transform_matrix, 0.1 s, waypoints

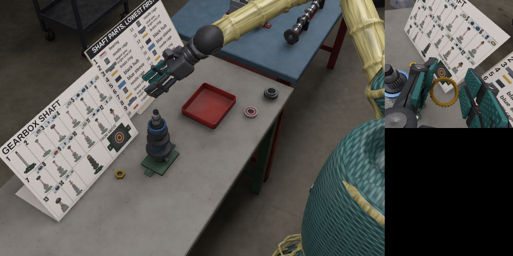R 759 89 274, 48 60 -64, 78 -62 0, 45. Base. Camera 48 746 1223, 41 -49 -77, -77 -64 0
matrix: 0.398 0.782 0.480 0.759 0.501 -0.623 0.600 0.089 0.768 0.001 -0.640 0.274; gripper: 0.045
base: 0.000 0.000 0.000

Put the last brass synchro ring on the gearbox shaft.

matrix: 0.472 0.675 0.567 0.734 0.433 -0.738 0.518 0.120 0.768 0.001 -0.640 0.294; gripper: 0.032
